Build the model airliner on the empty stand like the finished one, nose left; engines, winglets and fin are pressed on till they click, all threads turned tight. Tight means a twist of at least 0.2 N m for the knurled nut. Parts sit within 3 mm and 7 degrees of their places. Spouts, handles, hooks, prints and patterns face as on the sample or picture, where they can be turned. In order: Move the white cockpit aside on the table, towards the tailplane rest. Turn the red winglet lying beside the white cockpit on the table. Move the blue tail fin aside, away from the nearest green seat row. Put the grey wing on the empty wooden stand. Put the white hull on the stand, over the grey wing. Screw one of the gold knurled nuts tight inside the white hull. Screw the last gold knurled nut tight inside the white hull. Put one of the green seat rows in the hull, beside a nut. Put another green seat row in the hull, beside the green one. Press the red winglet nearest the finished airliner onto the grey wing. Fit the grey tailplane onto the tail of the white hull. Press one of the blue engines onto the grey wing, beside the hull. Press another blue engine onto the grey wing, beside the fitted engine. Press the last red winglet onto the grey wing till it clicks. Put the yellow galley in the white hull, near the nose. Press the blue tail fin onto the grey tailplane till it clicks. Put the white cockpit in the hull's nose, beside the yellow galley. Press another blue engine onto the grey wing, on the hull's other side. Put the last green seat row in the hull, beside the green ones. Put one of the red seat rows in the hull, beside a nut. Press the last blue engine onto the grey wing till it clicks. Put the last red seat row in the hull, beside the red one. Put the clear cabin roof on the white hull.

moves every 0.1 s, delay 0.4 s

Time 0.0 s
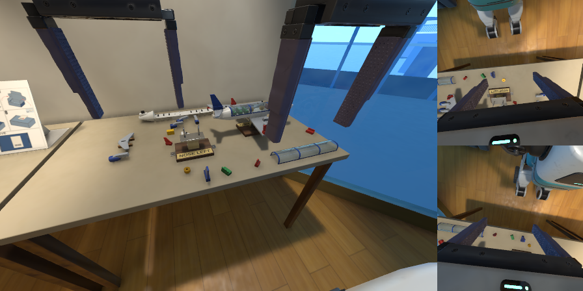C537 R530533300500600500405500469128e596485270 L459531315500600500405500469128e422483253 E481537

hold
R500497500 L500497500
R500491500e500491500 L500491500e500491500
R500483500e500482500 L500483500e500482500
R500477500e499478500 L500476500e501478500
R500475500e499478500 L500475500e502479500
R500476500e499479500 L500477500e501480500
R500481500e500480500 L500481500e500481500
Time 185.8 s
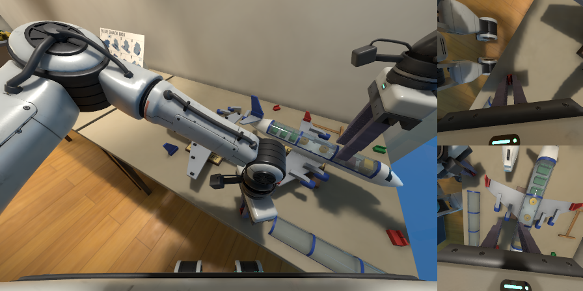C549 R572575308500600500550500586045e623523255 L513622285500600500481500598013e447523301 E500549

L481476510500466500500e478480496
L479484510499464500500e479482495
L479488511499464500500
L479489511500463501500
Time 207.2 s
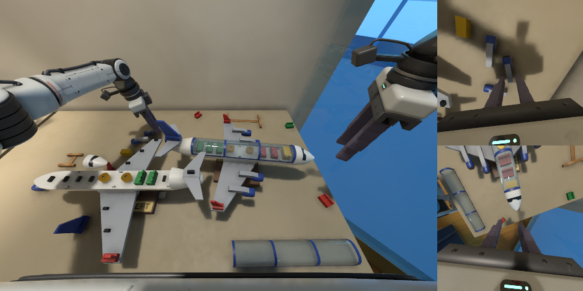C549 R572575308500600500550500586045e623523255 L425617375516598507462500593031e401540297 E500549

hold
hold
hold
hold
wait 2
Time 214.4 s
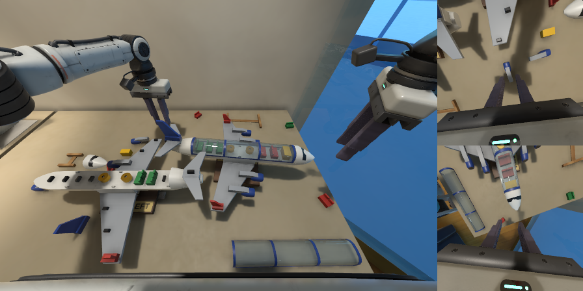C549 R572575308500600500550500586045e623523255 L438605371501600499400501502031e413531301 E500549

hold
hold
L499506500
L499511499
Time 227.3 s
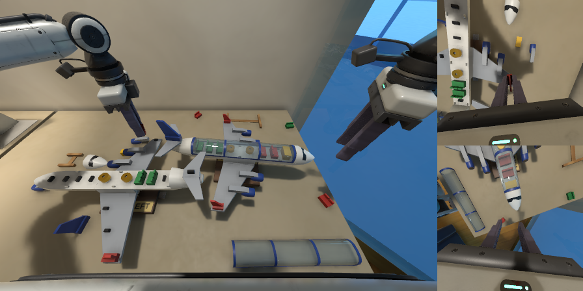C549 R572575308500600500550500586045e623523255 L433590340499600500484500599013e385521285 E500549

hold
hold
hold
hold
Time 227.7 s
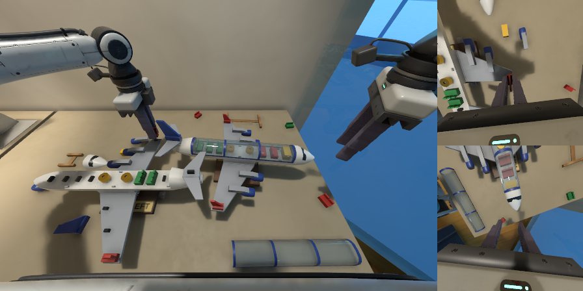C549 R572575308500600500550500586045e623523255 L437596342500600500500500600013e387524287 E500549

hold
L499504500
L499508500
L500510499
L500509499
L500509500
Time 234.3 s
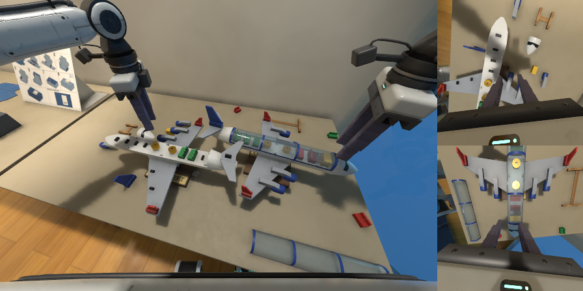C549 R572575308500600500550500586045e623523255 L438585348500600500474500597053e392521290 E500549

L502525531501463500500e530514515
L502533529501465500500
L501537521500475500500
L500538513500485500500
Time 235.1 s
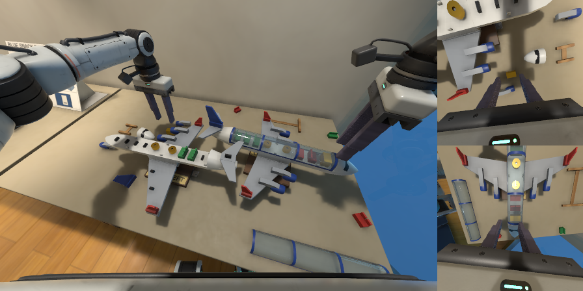C549 R572575308500600500550500586045e623523255 L439605372500600499404501528053e417534302 E500549

L500500500
hold
L500501500
L500506500500501500500
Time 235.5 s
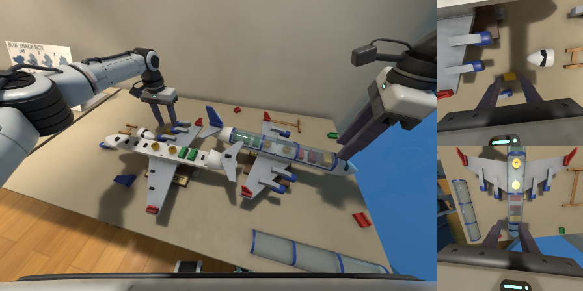C549 R572575308500600500550500586045e623523255 L439612373500600500403500524053e417537302 E500549

L500512500500502500500
L500516500
L500516500
L500513500
L500508500
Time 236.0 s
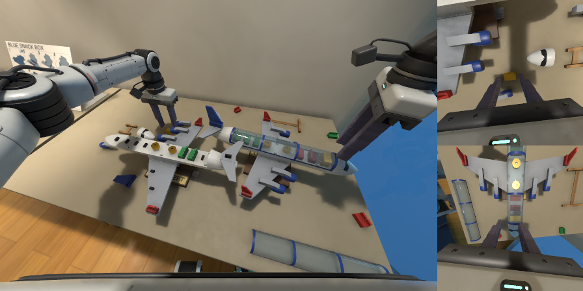C549 R572575308500600500550500586045e623523255 L439614373500600500403500526053e417539302 E500549

L500504500
hold
hold
L500500500500500501476
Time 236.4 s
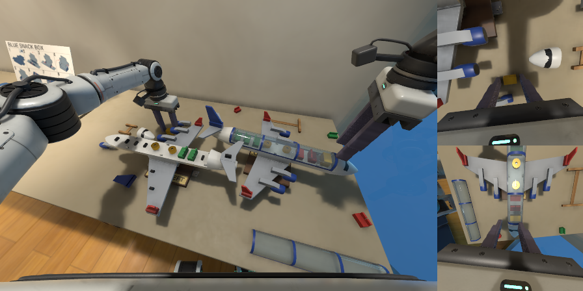C549 R572575308500600500550500586045e623523255 L439620373500600500404500526053e418542302 E500549

hold
hold
hold
hold
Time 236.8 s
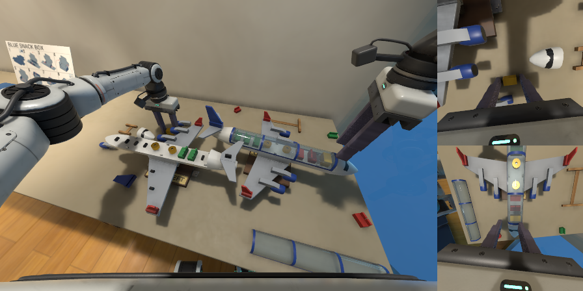C549 R572575308500600500550500586045e623523255 L439621373500600500404500526053e418542302 E500549

hold
hold
hold
L500490500500501500500
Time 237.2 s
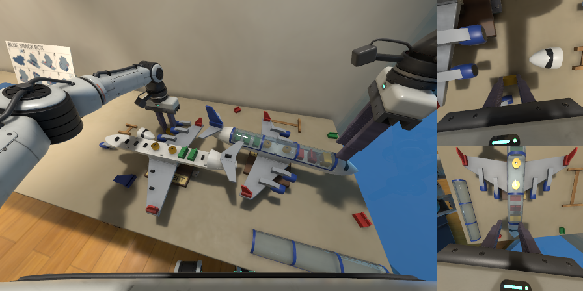C549 R572575308500600500550500586045e623523255 L439621373499600500404499526035e418542302 E500549

L499478498500504500500e490484498
L494465490500512500500e476474492
L489456480500521499500e463470488
L485456472499530499500e458474483
L482459469499536500500e459476478
L481466467499538500500
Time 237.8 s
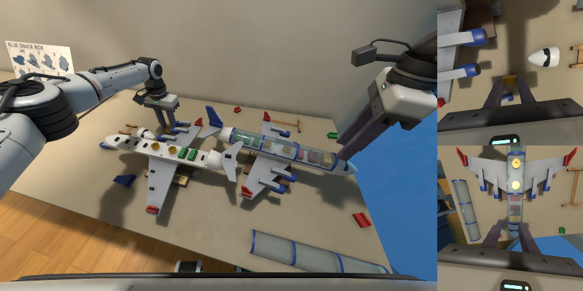C549 R572576308500600500550500586045e623524255 L439615372499600501405499531035e413536301 E500549

L481471466499539500500
L481477466499539500500
L481482467499538501500e471493475
L481487467499538501500e473495475
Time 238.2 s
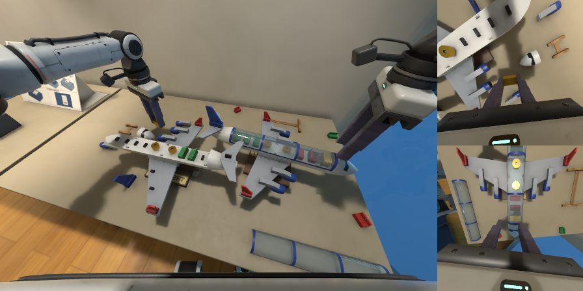C549 R572575308500600500550500586045e623523255 L432596360500600501430499571035e394525292 E500549

L482491468499537500500e475500476
L485497472499532500500e479503478
L488502478499525500500
L493508488499514500500
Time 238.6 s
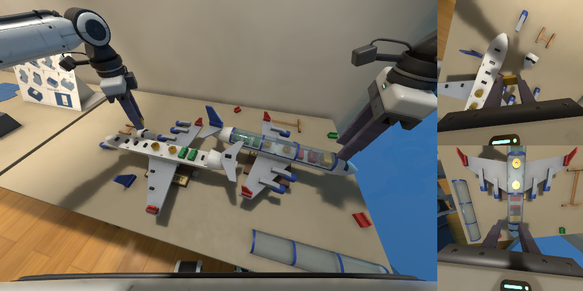C549 R572575308500600500550500586045e623523255 L423586346500600501482499598035e380522281 E500549

L498513497
L500510500
hold
hold
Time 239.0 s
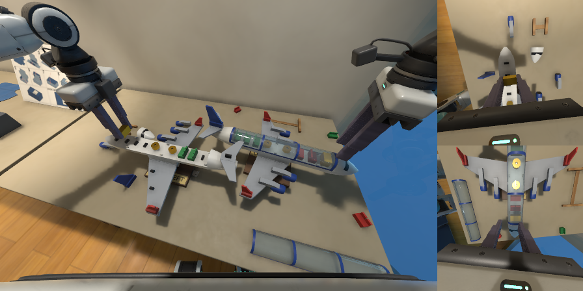C549 R572575308500600500550500586045e623523255 L417585335500600501525499597035e373524273 E500549

L501504501501500500500
L501509501
L500510500
L500509500
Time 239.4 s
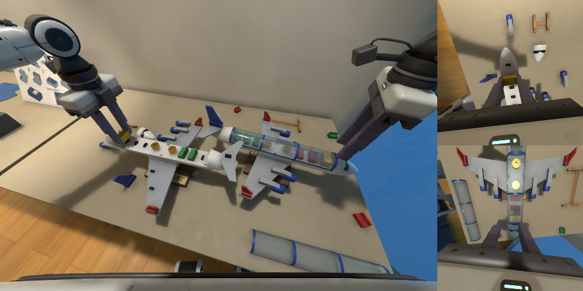C549 R572575308500600500550500586045e623523255 L417589334500600500527500596035e373525273 E500549

L500506500
hold
hold
L500500500
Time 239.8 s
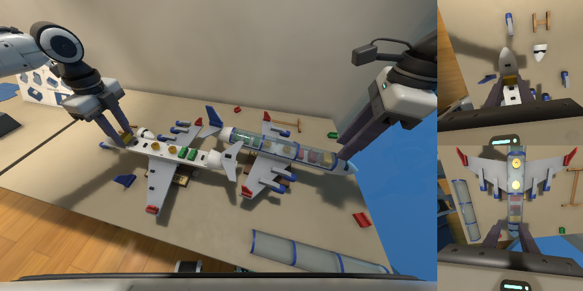C549 R572575308500600500550500586045e623523255 L417592334500600501527499596035e372526273 E500549

hold
hold
hold
L500500500500500500510
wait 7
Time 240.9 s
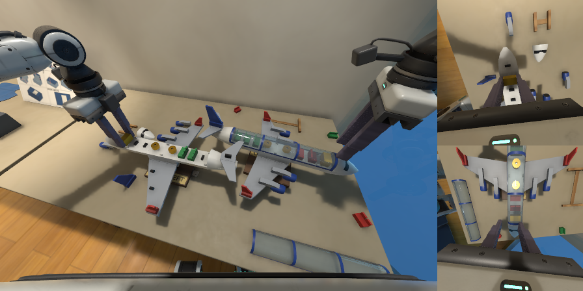C549 R572575308500600500550500586045e623523255 L417593334500600501527499596039e372526273 E500549

L500491499500498500500
L500482497500494500488
L500479491500482500500
L499480485500471500500
L499486481500465500500
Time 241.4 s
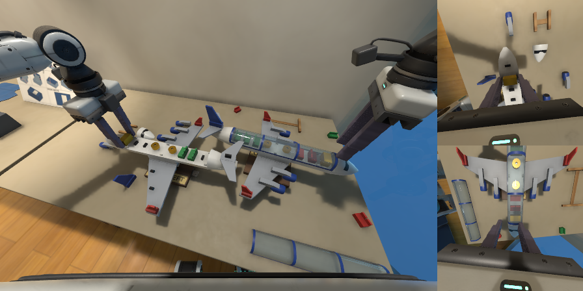C549 R572575308500600500550500586045e623523255 L417591334500600501525499597045e372526273 E500549

L500492480499463500500e493495488
L499496480499462499500e493495487
L499498481499461499500
L499501480499462500500
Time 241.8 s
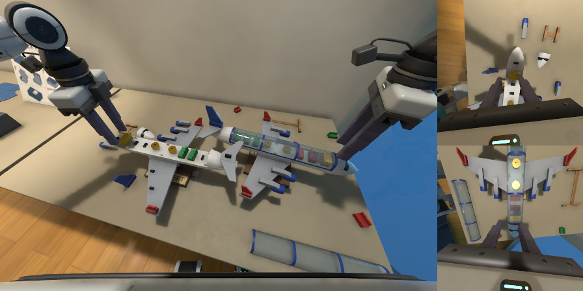C549 R572575308500600500550500586045e623523255 L417583329500600502487498599033e370524269 E500549

L499504480499462500500
L499510481500462500500
L500518482500464500500
L500530487499475499500
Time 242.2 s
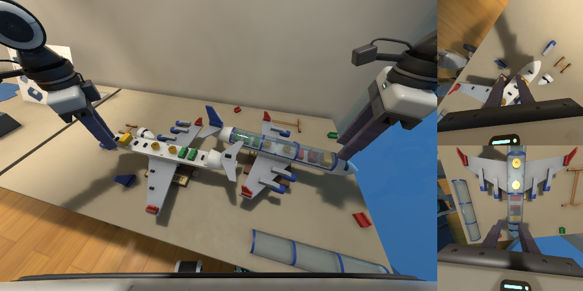C549 R572575308500600500550500586045e623523255 L416582320500600501434499575033e367523264 E500549

L499537493499486499500e496510495
L499530497500494500500e498504497
L500519499e500502500
L501509501e500503501
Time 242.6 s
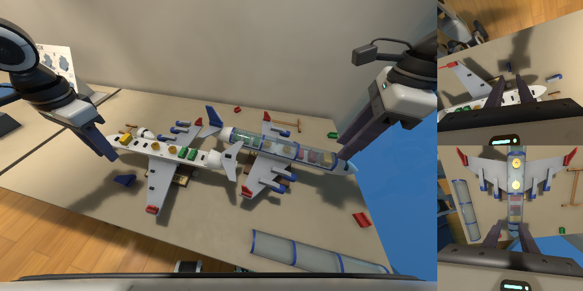C549 R572575308500600500550500586045e623523255 L416590312500600500406500534033e363527259 E500549

hold
hold
hold
L500508500
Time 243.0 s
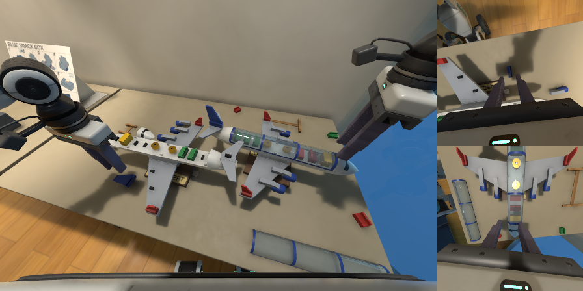C549 R572575308500600500550500586045e623523255 L416600311500600500404499529033e363529258 E500549

L500516500
L500521500499500500500
L500523500
L500524500
L500523500
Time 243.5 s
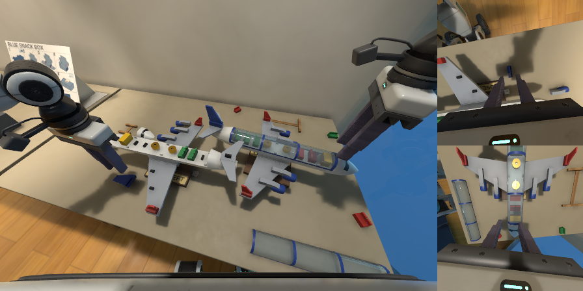C549 R572575308500600500550500586045e623523255 L416602312500600500404500529033e363530259 E500549

L500521500
L500519500
L500515500
L500510500
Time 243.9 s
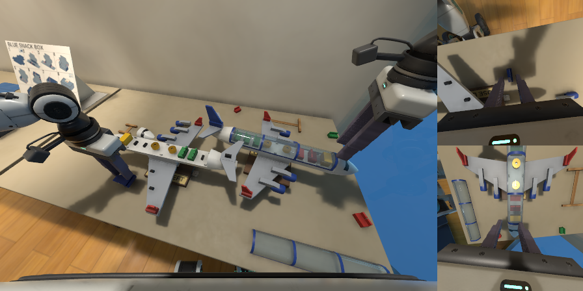C549 R572575308500600500550500586045e623523255 L416612312500600499404500529033e363533260 E500549

L500505500
hold
hold
L500500500500500500467
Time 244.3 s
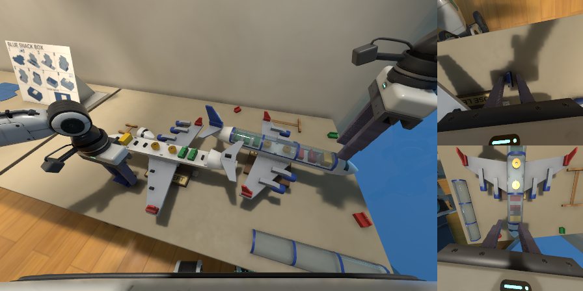C549 R572575308500600500550500586045e623523255 L416620312500600499404500529033e364535261 E500549

hold
hold
hold
hold
hold
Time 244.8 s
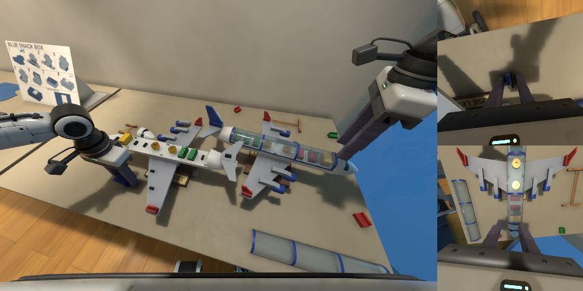C549 R572575308500600500550500586045e623523255 L416621312500600500404500529033e364535261 E500549

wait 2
L500490500
L501478500e499491497
L506462500500497500500e499486497
L512451500500494500500e503482502
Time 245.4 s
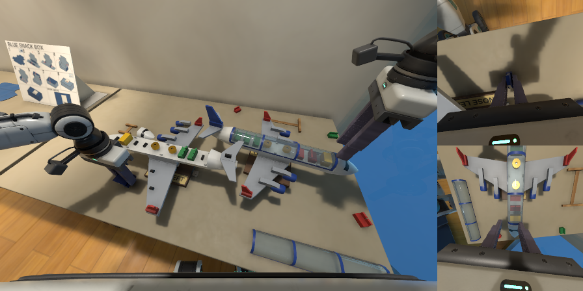C549 R572575308500600500550500586045e623523255 L416621312500600500404500529015e364535261 E500549

L523448500500488500500
L535452500499481500500
L545461500499476500500
L552468501500472500500
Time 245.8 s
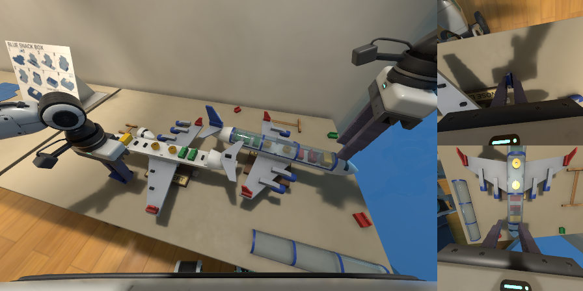C549 R572575308500600500550500586045e623523255 L418608312500600500403500526015e364530261 E500549

L556473501500470499500e534475533
L557477500500469499500e538473530
L558481500500468499500e543474528
L560484500500468499500e546477525
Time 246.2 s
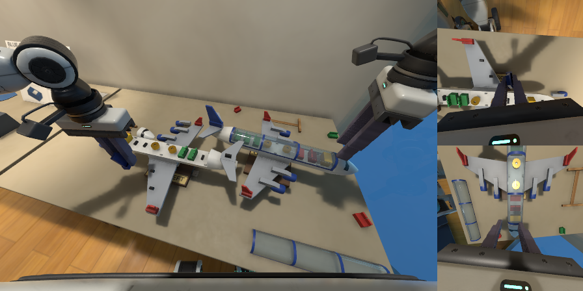C549 R572575308500600500550500586045e623523255 L434589312499600500400499496015e374519273 E500549

L561488501500467499500e551480523
L561491501501466499500e552482519
L561494500501467499500e554484514
L560497500501468499500e554488510
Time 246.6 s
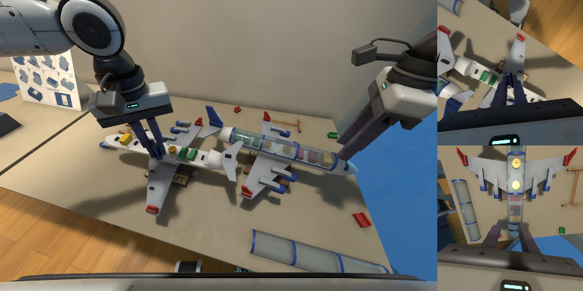C549 R572575308500600500550500586045e623523255 L460579311499600500413499450015e394508285 E500549

L552501501500472499500e547493507
L539505501500478498500e536497504
L521511501501488498500
L506513501501496499500
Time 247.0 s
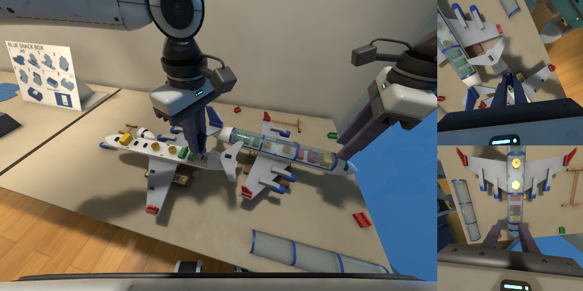C549 R572575308500600500550500586045e623523255 L487575311499600500449499414015e419501292 E500549

L500509501
L499503501
hold
L499500500
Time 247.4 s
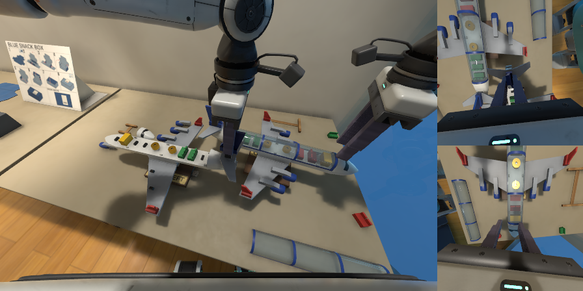C549 R572575308500600500550500586045e623523255 L501578311500600500473500404015e429501294 E500549

L499501500
L499504500
L499508500
L499509500
L500509500
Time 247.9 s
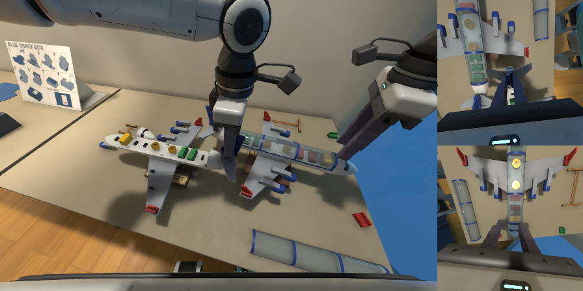C549 R572575308500600500550500586045e623523255 L501580311500600500473500404015e428501294 E500549

L500510500
L500510500
L499511500
L499514500
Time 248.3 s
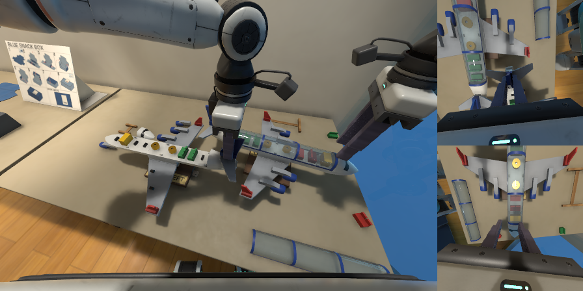C549 R572575308500600500550500586045e623523255 L501583311500600500473500404015e428503295 E500549

L499515500
hold
hold
L499510500
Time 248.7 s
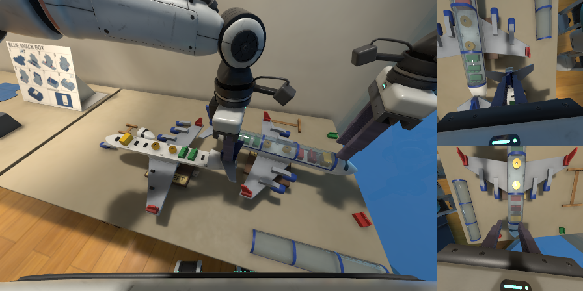C549 R572575308500600500550500586045e623523256 L501585312501600501473501404015e429503295 E500549

L499506500
L499502500
L499499500
L499498500
hold
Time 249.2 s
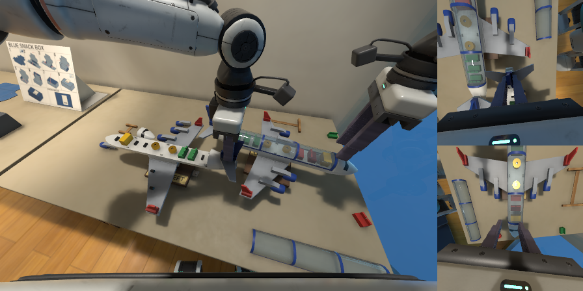C549 R572575308500600500550500586045e623523256 L501585311501600501473501404015e428503295 E500549

hold
L500500500500500500500
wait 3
L500500500500500500510
hold
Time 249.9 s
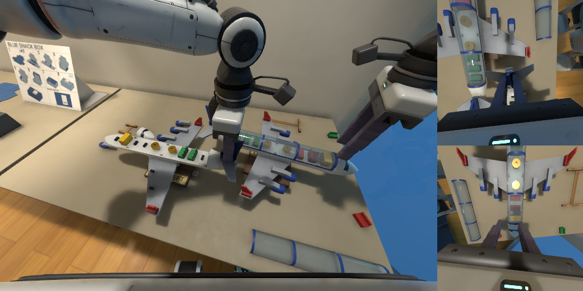C549 R572575308500600500550500586045e623523255 L501585311501600501474501404015e428503295 E500549

hold
hold
hold
hold
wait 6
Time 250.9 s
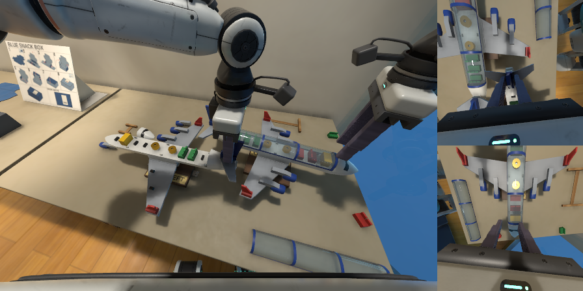C549 R572575308500600500550500586045e623523255 L501585311501600501474501404025e428503295 E500549

L499489500
L498477501500501500500
L492464504
L484457509
L470465520
L457480527500501501540e471498493
L450496531500501501540e468505495
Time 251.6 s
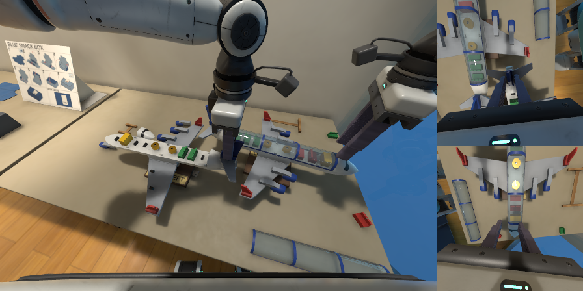C549 R572575308500600500550500586045e623523255 L500578311501600501473501404025e426500293 E500549

L449506532500501500540e468511497
L449512532499501500540e471514498
L449514532500501501540
L450516532500501501520
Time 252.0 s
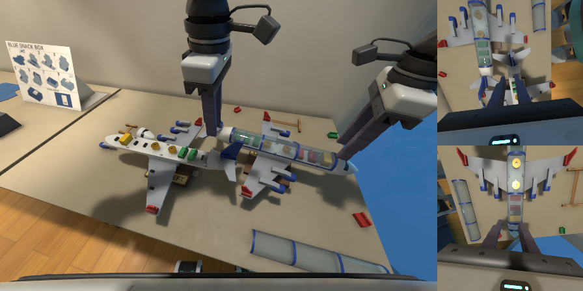C549 R572575308500600500550500586045e623523255 L485565321501600501472501404025e414499290 E500549

L451517532
L451519531
L452521530501501501500e487514499
L453523530e490514500
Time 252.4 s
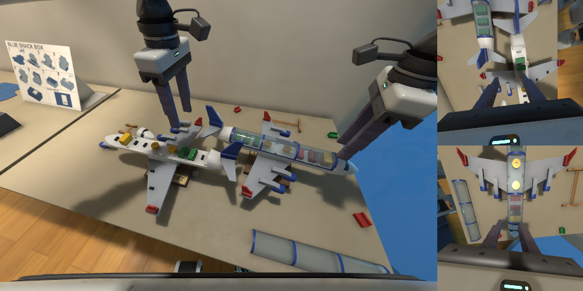C549 R572575308500600500550500586045e623523255 L463570335501600500470500405065e402506289 E500549

L453524530e494515503
L453526530500501501500
L454527530
L456529529501501500500
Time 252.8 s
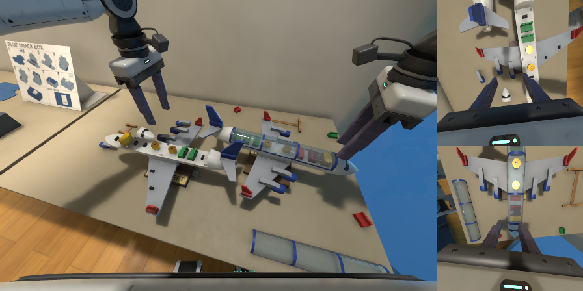C549 R572575308500600500550500586045e623523255 L441579349500600500469500405072e396513289 E500549

L459530527
L470533520501501501500
L483535513
L493528507
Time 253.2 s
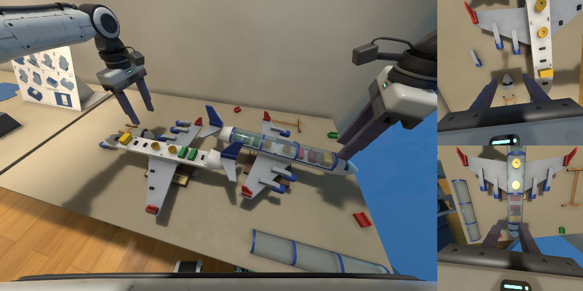C549 R572575308500600500550500586045e623523255 L420590363500600499468499405072e396523293 E500549

L498518503
L500508501
L501503500
hold
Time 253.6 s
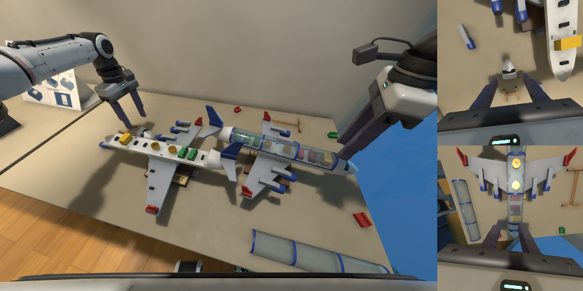C549 R572575308500600500550500586045e623523255 L409605370500600499467499406072e400532296 E500549

hold
L500506500
L500513500
L501518500e502505501
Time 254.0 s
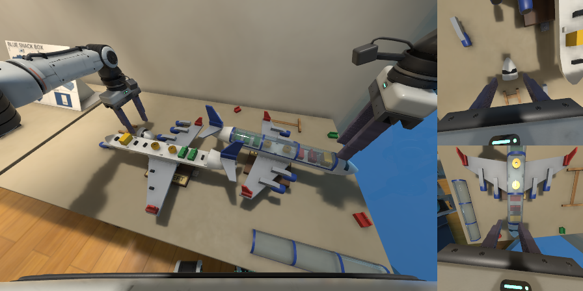C549 R572575308500600500550500586045e623523255 L409609371500600500467500406072e400534296 E500549

L501519501
L500517500
L499515500
L500511500
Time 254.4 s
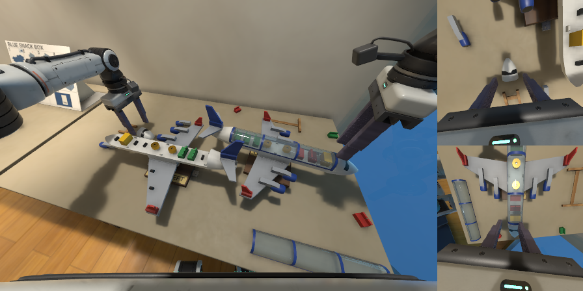C549 R572575308500600500550500586045e623523255 L409612371500600500467500406072e401535297 E500549

L501508500
L500504500
hold
hold
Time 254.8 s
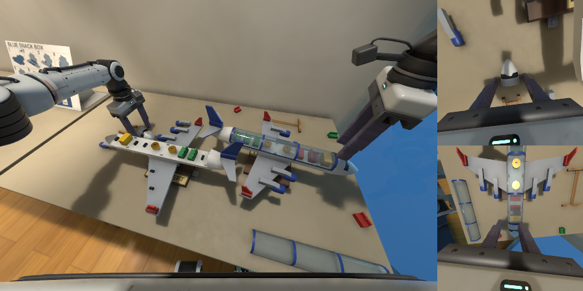C549 R572575308500600500550500586045e623523255 L409620371500600500467500406072e402539297 E500549

L500500500500500500476
hold
hold
hold
hold
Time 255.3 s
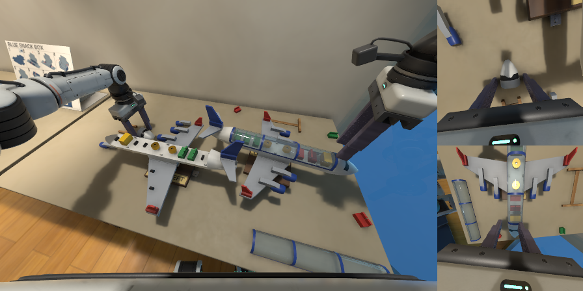C549 R572575308500600500550500586045e623523255 L409621371500600500467500406072e402540297 E500549

hold
L500490500
L500479500
L500463499500502500500
L500452498500506499500
